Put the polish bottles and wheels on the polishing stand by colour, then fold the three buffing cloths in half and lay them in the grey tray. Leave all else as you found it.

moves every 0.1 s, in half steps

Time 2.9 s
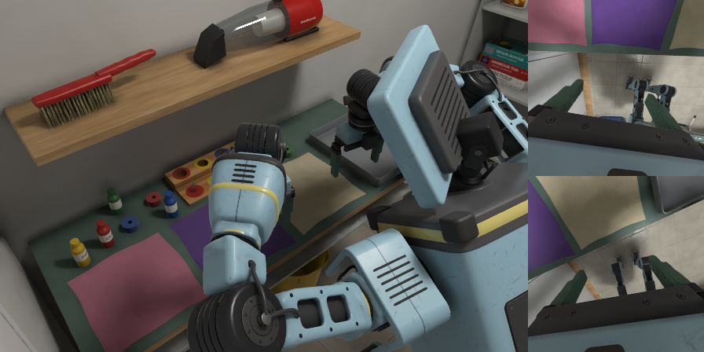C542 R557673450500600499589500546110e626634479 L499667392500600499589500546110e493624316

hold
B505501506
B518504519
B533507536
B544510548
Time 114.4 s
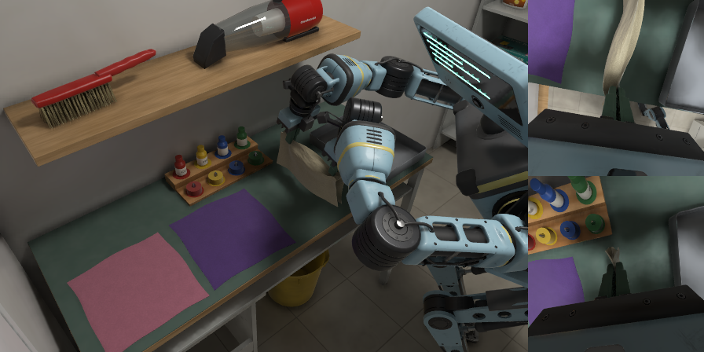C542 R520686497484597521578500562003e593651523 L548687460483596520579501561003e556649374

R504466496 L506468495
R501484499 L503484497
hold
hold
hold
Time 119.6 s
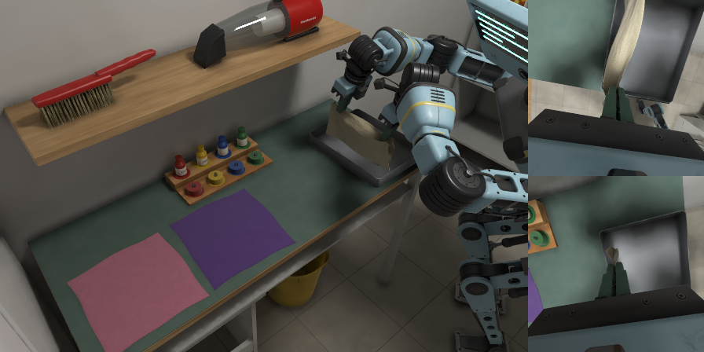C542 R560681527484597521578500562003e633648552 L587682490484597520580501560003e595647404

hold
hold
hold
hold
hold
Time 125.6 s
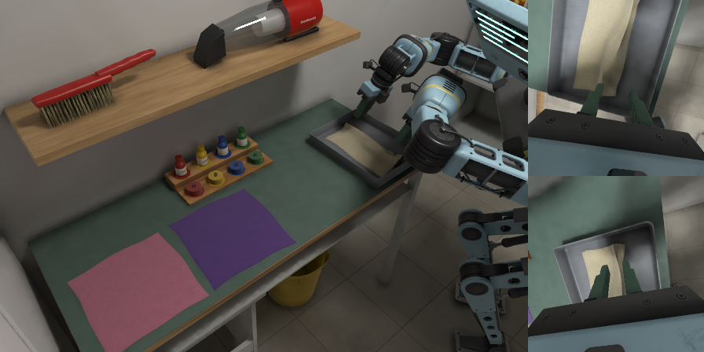C542 R581702551469595508577520561024e655666598 L609703515468594509578520560051e597650440

R498472489518500478500 L498470486516500479500
R498472489518500478500 L499472487516500479500
R499478490515500484500e473464462 L499478490513500482500
R500484492509500489500e484470474 L499484493510500488500
R500490497506500495500e491484484
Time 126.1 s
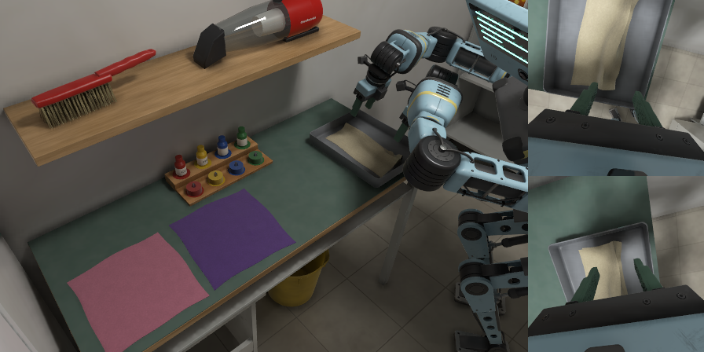C542 R581696548484597520578500563062e646657587 L609696512483596521579501561063e594653429

Re497494494 L499498499
R500502500500500500500
hold
R500500500
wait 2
R500498500
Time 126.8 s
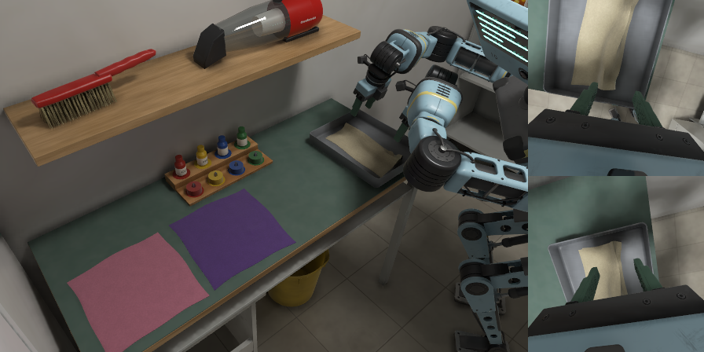C542 R581696548484597521578499563062e646656587 L609696512483596520579501561063e594653428

hold
hold
hold
B501501500
B502503500
B504507500
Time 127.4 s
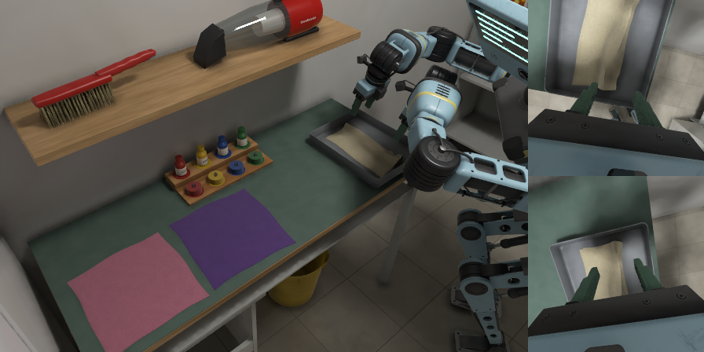C542 R580695548484597521578500563062e645656586 L608696512483596520579501561063e593653428

B507510500
B510513500
B512517500
B514520500
R499500499 B515523500
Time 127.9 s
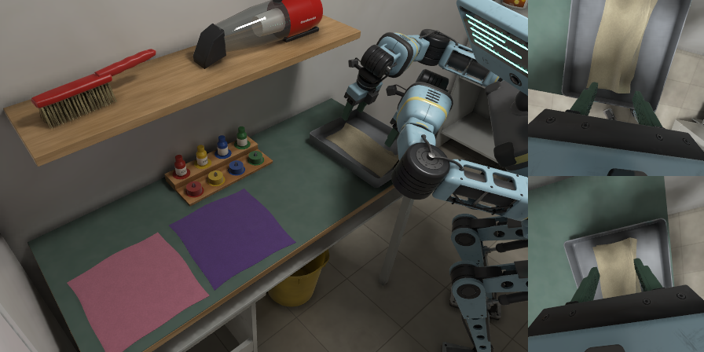C542 R571695541484597521578500563062e638656580 L600696505483596520579501561063e585653422

B517525501
B519528501
B521530500
B522532500
B524534500
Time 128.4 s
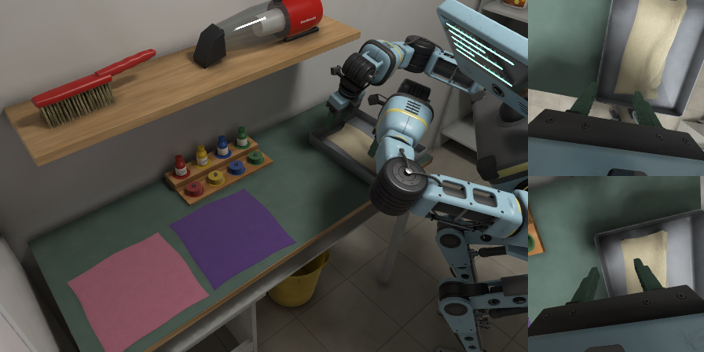C542 R556695529484597521578500563062e623656569 L584696493483596520579501561063e571653410

B525535500
B525537500
B526538501
B526538501
B527539500
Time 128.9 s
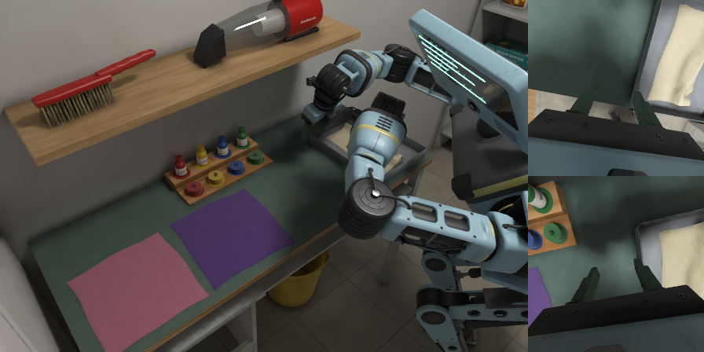C542 R536695513484597521578500563062e603656553 L564696477483596520579501561063e551653394

B527539500
B527538500
B526538500
B525537500
B525536501
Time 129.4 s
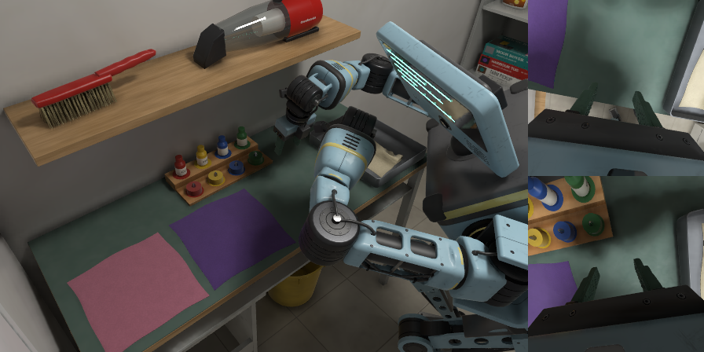C542 R516695497484597521578499563062e583656537 L544696461483596520579501561063e531653379

B524534501
B522533500
B521531500
B520528500
B518526500
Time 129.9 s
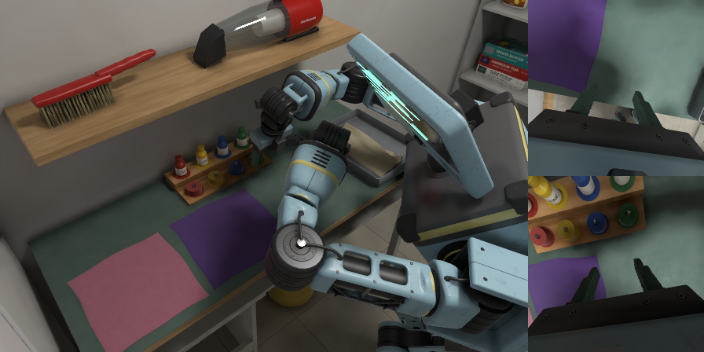C542 R500695484484597521578499563062e566656524 L528696448483596520579501562063e515653365

B516523500
B514520500
B512517501
B510514500
B508511500
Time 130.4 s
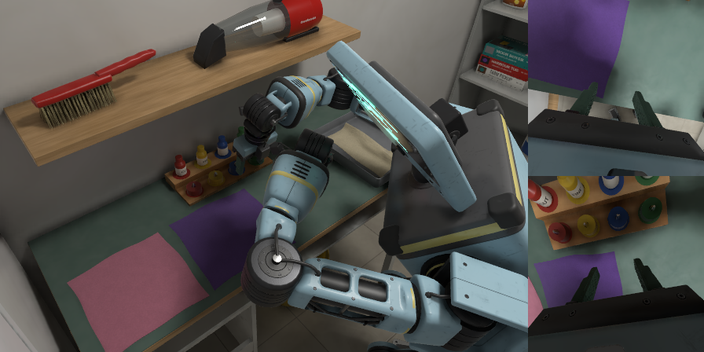C542 R490695477484597521578499563062e556656516 L518696441483596520579501562063e504653357

B505508500
B502504500
hold
hold
hold
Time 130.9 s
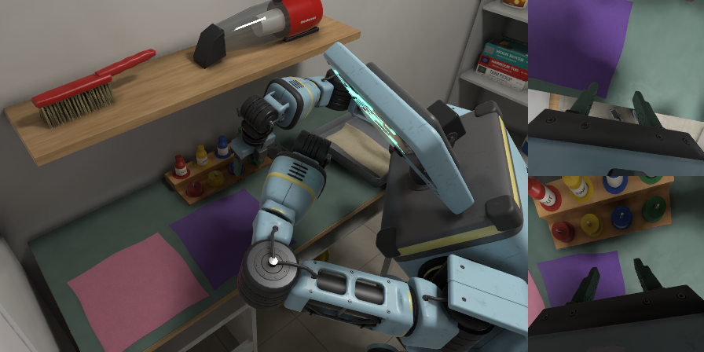C542 R489695476484597521578500563062e554656514 L517696440483596520579501562063e503653356

L500500500
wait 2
R489506491 L488506490500500500497
R475514479500502500496 L471514478500502500496
R459522467500504500500 L455522463500504500500
R449528460500504500500 L445528455500504500500
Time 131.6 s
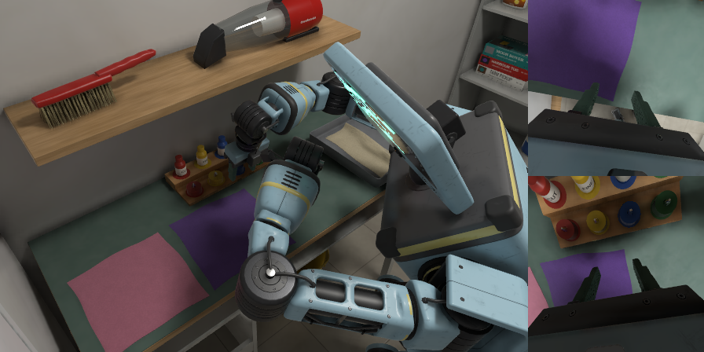C542 R484698472484597521579500562058e550657509 L512699435483596521580501560059e501655350

R447530457500504500500 L441530451499504499500
R445530455501504501496 L438530451499504499495
R447530457501504501500 L438530451500504500500
R449528457500504500500 L443528452500504500500
R458522466499504501500 L453522461500504500500
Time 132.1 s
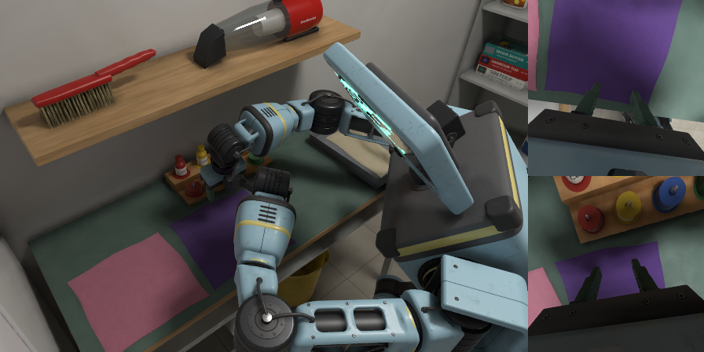C542 R469706460486597522581499559054e541661490 L496707422485597521582501557054e501663334

R469516475 L467516473
R484510488501502501500 L482508487500502500500
hold
hold
hold
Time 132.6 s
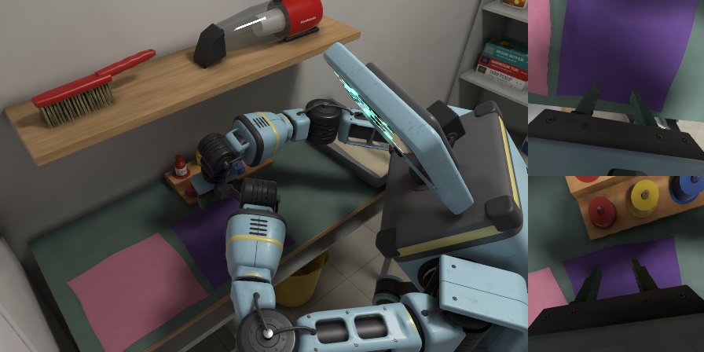C542 R465709457485596522582499557054e539662483 L491709419485597521583500556054e502664330

hold
R500508500 L500510500
R500520500 L500522500
R499536499 L500536500e500508497
R500542497 L499542501500498500500e500514500
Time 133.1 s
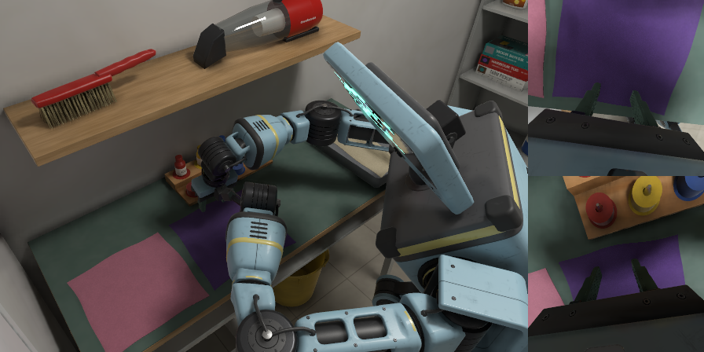C542 R465713457485596522582499557054e539664483 L491714419485597521583500556054e502666330

R501538499 L499536501
R500526500 L500528500
R500518500 L500516500
R500510500 L500510500
hold
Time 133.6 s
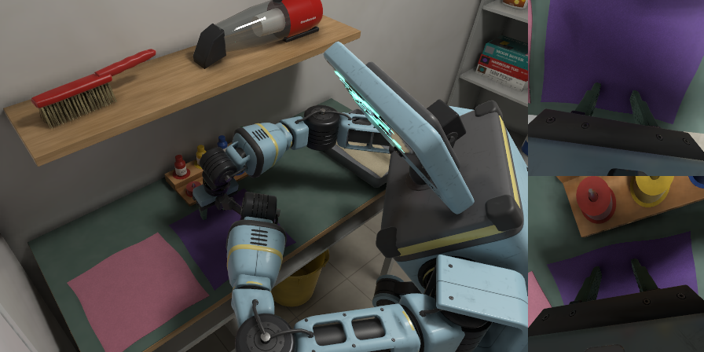C542 R465719457485596522582499557054e539667484 L491720419485597521583500556053e502669330

R500504500500498500497 L500504500500500500497
hold
hold
hold
hold
R500504500499500499493 L500504500500500500493
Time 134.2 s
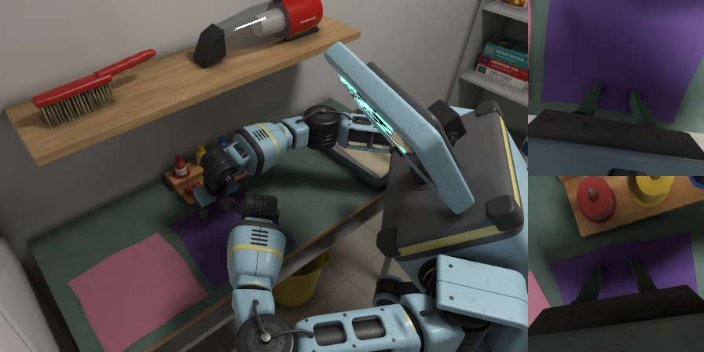C542 R465719457485596522581499558051e539667484 L491720419485597521583500556051e502669330

hold
hold
hold
R500504500500502500490 L499504499499500499492
R500504500500502500490
